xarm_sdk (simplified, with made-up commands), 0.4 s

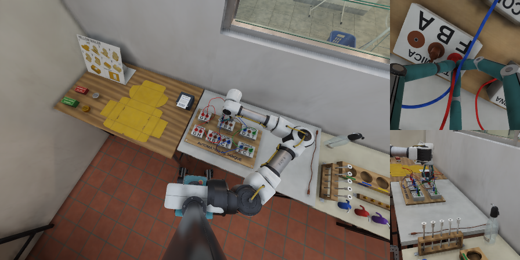R 544 -179 82, 1 0 -100, 31 95 0, 3, tips 0 -6 199, 6 4 200, -8 6 200. Base. Camera 90 -3 1006, 36 3 -93, 8 -100 0
arm.set_servo_cartesian([543.5, -178.6, 82.3, 179.8, 0.4, 162.0])
arm.set_gripper_position(14)
arm.move_thumb(0.0, -5.9, 198.9)
arm.move_index(6.3, 4.4, 199.5)
arm.move_middle(-7.9, 6.0, 200.1)
base.move(0.0, 0.0, 0.0)

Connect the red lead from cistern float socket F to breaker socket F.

arm.set_servo_cartesian([540.8, -179.6, 71.2, 179.9, 0.0, 162.0])
arm.set_gripper_position(2)
arm.move_thumb(0.0, 0.6, 196.8)
arm.move_index(5.3, 0.9, 199.3)
arm.move_middle(-5.0, 3.9, 199.3)
base.move(-0.1, 0.0, 0.0)
